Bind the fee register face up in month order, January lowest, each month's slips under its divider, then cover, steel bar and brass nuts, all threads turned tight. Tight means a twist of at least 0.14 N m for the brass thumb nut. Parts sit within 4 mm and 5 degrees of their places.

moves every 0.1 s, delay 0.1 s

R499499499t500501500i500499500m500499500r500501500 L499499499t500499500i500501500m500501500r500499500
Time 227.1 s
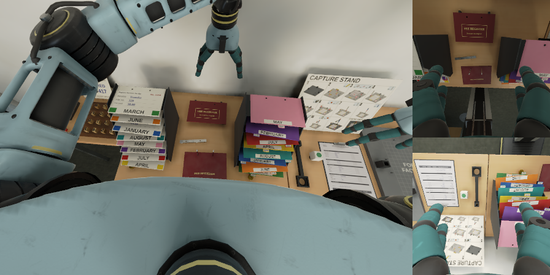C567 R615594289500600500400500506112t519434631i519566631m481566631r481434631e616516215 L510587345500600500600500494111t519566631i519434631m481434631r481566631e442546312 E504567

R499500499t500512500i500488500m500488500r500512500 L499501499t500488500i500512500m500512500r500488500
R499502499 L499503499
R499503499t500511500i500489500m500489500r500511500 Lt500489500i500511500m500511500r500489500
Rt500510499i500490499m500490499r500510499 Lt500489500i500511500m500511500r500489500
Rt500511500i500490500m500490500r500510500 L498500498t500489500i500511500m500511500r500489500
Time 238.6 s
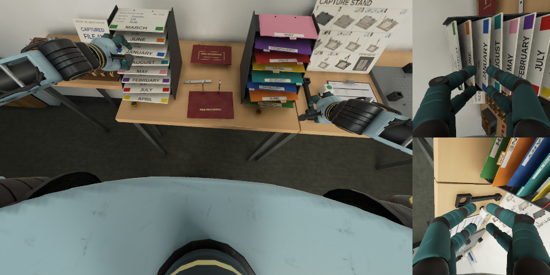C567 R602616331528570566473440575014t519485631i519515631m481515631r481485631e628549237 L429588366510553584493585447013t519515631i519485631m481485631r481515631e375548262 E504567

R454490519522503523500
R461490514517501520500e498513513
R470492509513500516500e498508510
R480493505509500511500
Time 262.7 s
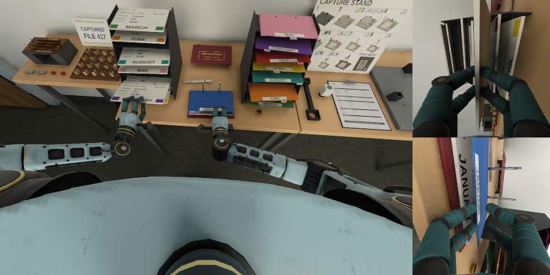C567 R514644342502535594501406535012t519486630i519514630m481513631r481486630e582607262 L430624341507505600500600495000t519505628i519489631m481489631r481505628e378567262 E504567

R516483491499501500500t500499501i500502501m500502501r500498501e517493498 L558495484505499500500t500491497i500528484m500528483r500482491
R529474506498503501500e524487502 L568497492504498500500
R540468519497504501500e529483505 L571499492504498500500
R545462527497504501500e531478508 L571500491504498500500
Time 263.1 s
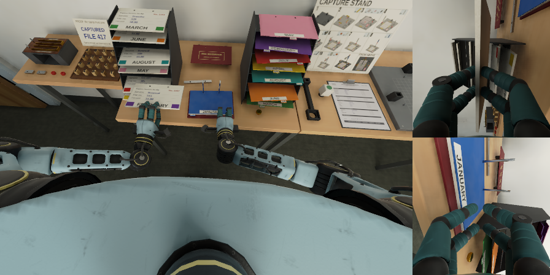C567 R520638340503537593502407537009t519487631i519512630m481512630r481488630e587606261 L449623335506499600500600501000t519505628i519490631m481489631r481505628e384577266 E504567

R546458530497503500500 L570501492504499500500
R544454529497503500500 L570499498504499499500i500528482m500529482r500483491
R543451527497503500500 L569497506e556534521
R542449525497503500500 L568495515502499500500e558526522
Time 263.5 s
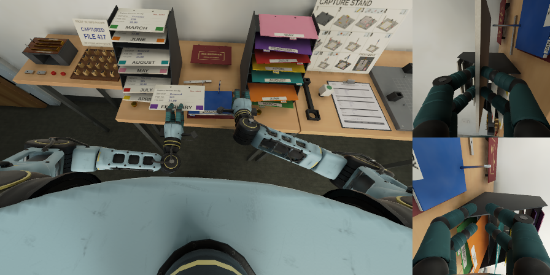C567 R535624350506541591504409540012t519486631i519514631m481514631r481486631e598598263 L473624334504495600500600505000t519506628i519490631m481489631r481505628e399593274 E504567

R541448524497503500500 L565494521502500500500e558519521
R541448523497503500500 L560494525502500500500e556513518
R542449522497503500500 L553495525e550508515
R544452522497503500500 L540499520
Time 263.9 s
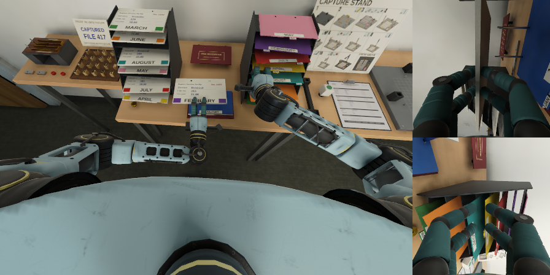C567 R550606359509544589505410544012t519486631i519514631m481514631r481486631e606588266 L495622341502492600500600508000t519506628i519490631m481489631r481505628e419601281 E504567

R546458523497504500500 L526501513
R545478523496504500500 L513502507t500491496i500528481r500484492
R541497523496504501500
R529509521497503500500
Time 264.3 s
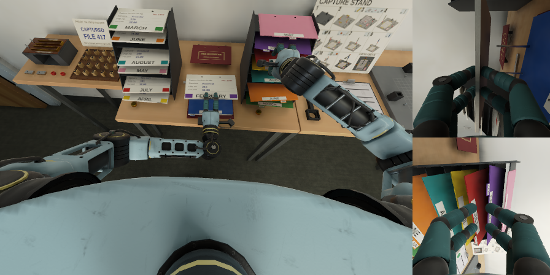C567 R566595367513548587507412548012t519486631i519514631m481514631r481486631e612578266 L504622346502492600500600508000t519506628i519490631m481489631r481505628e431603283 E504567

R517510517
R506507510
hold
hold
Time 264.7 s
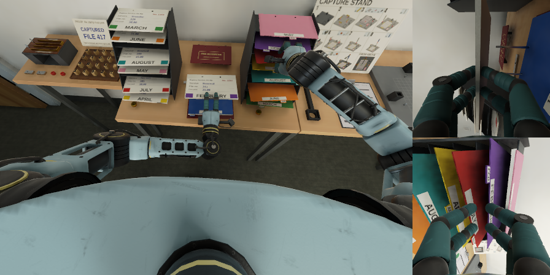C567 R572598373515550585509413549012t519486631i519514631m481514631r481486631e612578267 L505622346503492600500600508000t519506628i519490631m481489631r481505628e431603283 E504567

Lt500492497i500529480m500530481r500485493
hold
hold
hold
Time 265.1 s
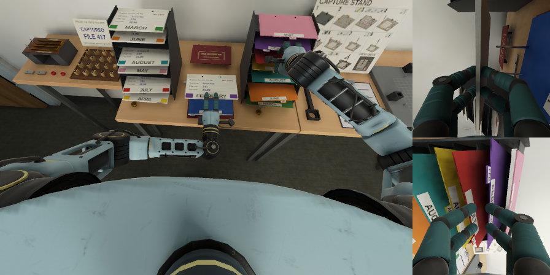C567 R572598373515550585508413549012t519486631i519514631m481514631r481486631e612578267 L504622346503492600500600508000t519506629i519490631m481490631r481506629e431603283 E504567

L498499499
R498499499 L497499499
Re500497503
R498498499
hold
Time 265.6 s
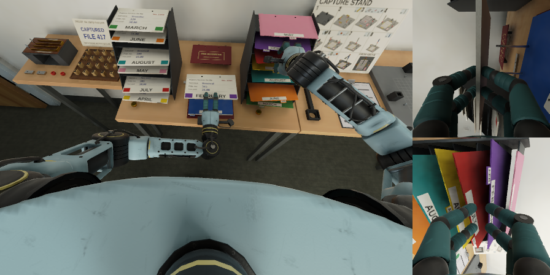C567 R572598373515550585508413549012t519486631i519514631m481514631r481486631e612578267 L504622346503492600500600508000t519506629i519490631m481490631r481506629e430603283 E504567

hold
hold
L499503500501500500500t500492497i500529480m500529480r500485494
L499507501502500499500
L500511501503500499500
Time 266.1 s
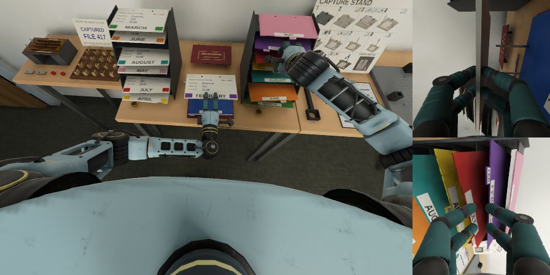C567 R572598373515550585508413549012t519486631i519514631m481514631r481486631e612577267 L504622346503492600500600508000t519506629i519490631m481490631r481506629e430603283 E504567

L500512501
L500511501502500499500
L499509500t500490496i500527481m500527482r500482491
L500508499
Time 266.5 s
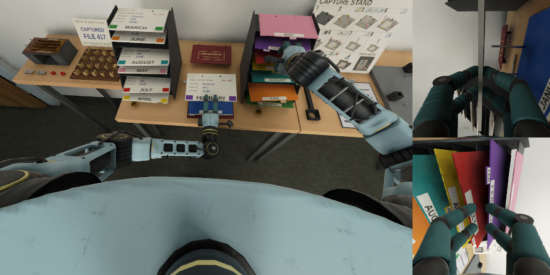C567 R572598373515550585508413549012t519486631i519514631m481514631r481486631e612577267 L504627347503489599501599511000t519508630i519492630m481491630r481508630e432604282 E504567

L500508499499500500500
L499509499
L499509499498500500500
hold
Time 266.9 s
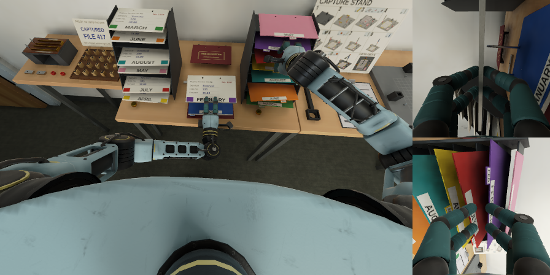C567 R572598373515550585508413549012t519486631i519514631m481514631r481486631e612577267 L504630347503490599501599510000t519508630i519492630m481491630r481508630e434604282 E504567

hold
hold
hold
L499496499500500500500
L499492499498500500500
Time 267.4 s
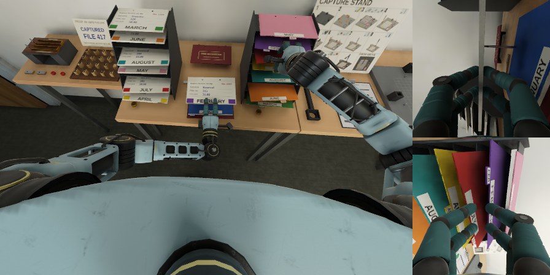C567 R572598373515550585508413549012t519486631i519514631m481514631r481486631e612577267 L504631347503491600502600509000t519508630i519492630m481491630r481508630e434605281 E504567

L499486499497500500500
L499483498496500500500e492494506
L499483498496500500500
L499486499496500500500
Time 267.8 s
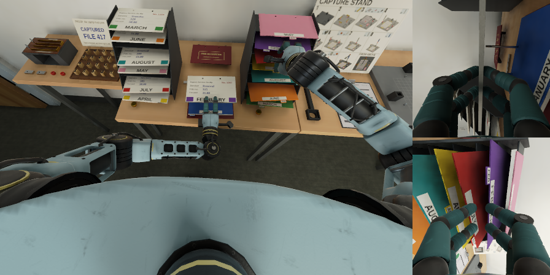C567 R572598373515550585508413549012t519486631i519514631m481514631r481486631e612577267 L504628347503495600501600505000t519508630i519492630m481491630r481508630e432604282 E504567

hold
hold
L499498499
L499499499501499500500
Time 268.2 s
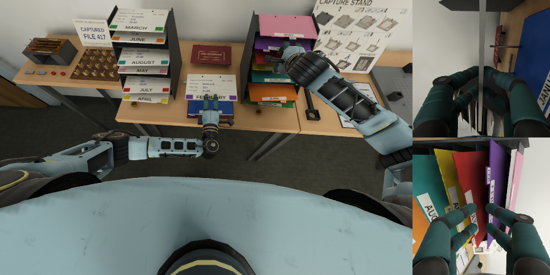C567 R572598373515550585508413549012t519486631i519514631m481514631r481486631e612577267 L504625347503499600501600501000t519508630i519492630m481491630r481508630e430603283 E504567

hold
hold
L499504498
L499508498
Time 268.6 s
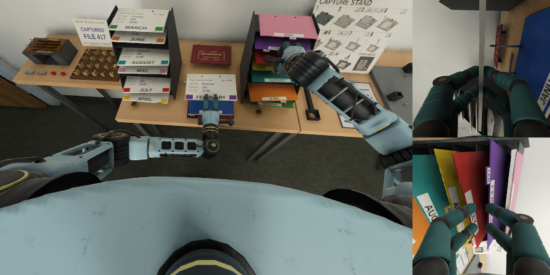C567 R572598373515550585508413549012t519486631i519514631m481514631r481486631e612577267 L504625347502498600501600502000t519508630i519492630m481491630r481508630e431603283 E504567

L499510499
L499510499
L499509499
L499510499499500500500
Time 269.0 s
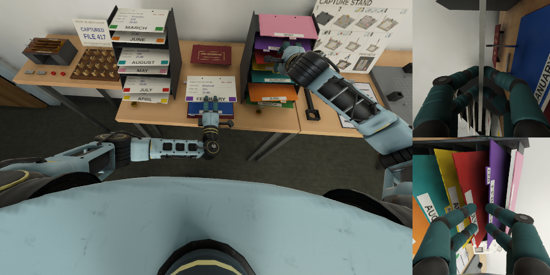C567 R572598373515550585508413549012t519486631i519514631m481514631r481486631e612577267 L504628347502498600501600502000t519508630i519492630m481491630r481508630e432604282 E504567

L499510499
L499510499498500500500
hold
L499503499
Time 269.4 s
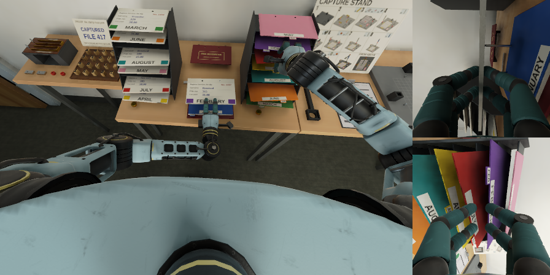C567 R572598373515550585508413549012t519486631i519514631m481514631r481486631e612577267 L504632347502499600501600501000t519508630i519492630m481492630r481508630e432604281 E504567

hold
hold
hold
R499499503 L500501499498500500500
R500499506 L500504500496500500500
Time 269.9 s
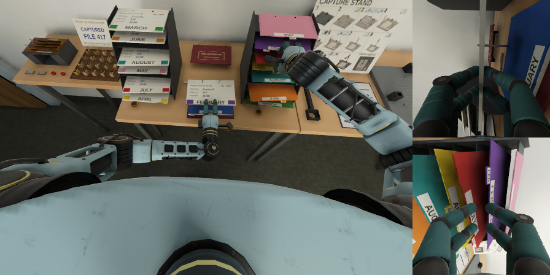C567 R572598373515550585508413549012t519486631i519514631m481514631r481486631e612577267 L504633347502500600501600500000t519508630i519492630m481492630r481508630e433605281 E504567

R501500511501501500500 L500507500494500500500
R502500513502501500500 L500509500493501500500
R502500515 L500510499493501500500i500526482m500526483r500481490
R502499515502500500500 L499510500492500500500
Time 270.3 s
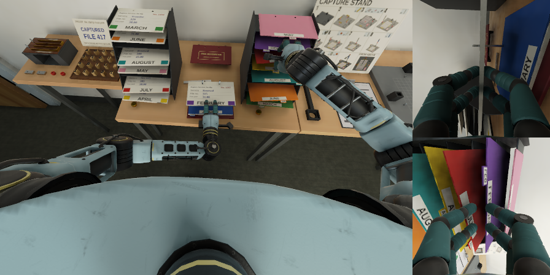C567 R572598376515549586509413549012t519486631i519514631m481514631r481486631e611578269 L504635347502507600501600493000t519508630i519492630m481492630r481508630e432605281 E504567

R501498514 L499510500492500500500
R501498511502500499500t500505500i500495500m500495500r500505500 L499510500492500500500
L499509500493500500500
R500499502t500505500m500495500 L499507500494500500500e500498503
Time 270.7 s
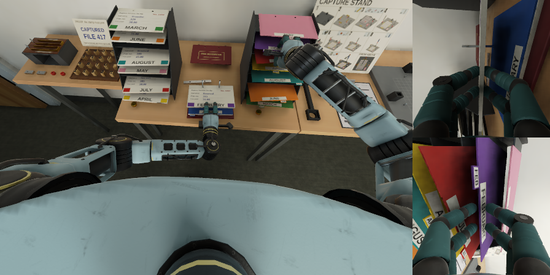C567 R573598382515548586509412547011t519487631i519514631m481513631r481486631e608579272 L505639347502516599501599484000t519508630i519492630m481492630r481508630e432605280 E504567

Rt500505500i500495500m500495500r500505500 L499504499
Ri500495500m500495500r500505500
Rt500500499i500497500m500499500r500501500 L499500499
Rt500507496i500490495m500489495r500509495
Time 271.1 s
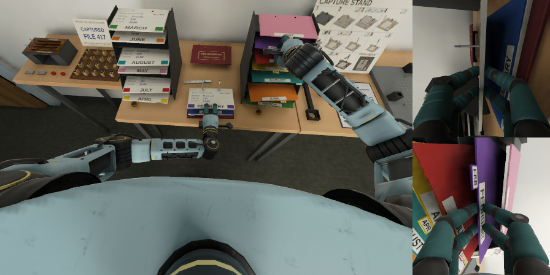C567 R573598382516547587508412546002t519491632i519509632m481509632r481491632e608579272 L504642347502522598501598478000t519508630i519492630m481492630r481508630e432605281 E504567

Rt500514492i500481489m500480488r500519489 L499499499500500500500
Rt500519490i500475484m500474484r500526484
hold
Ri500477486 L499500499500500500500t500491496i500520488m500520489r500485493
L499500500498500500500t500497499i500507497m500507497r500495498
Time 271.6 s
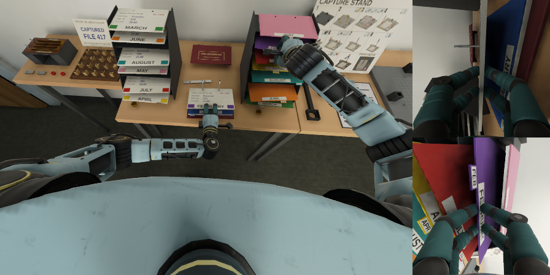C567 R573598383516547587508412546000t519492630i519506630m481506630r481492630e608579272 L504642347502522598501598478000t519508630i519492630m481492630r481508630e432605281 E504567

L499500500496500501500t500501500i500499500m500499500r500501500
R499500495502500500500 L499499500494500501500t500503500i500497500m500497500r500503500
R499499491505499500500 L499499500492500501500t500505500i500495500m500495500r500505500
R500498482510499499500 L499499500492500501500
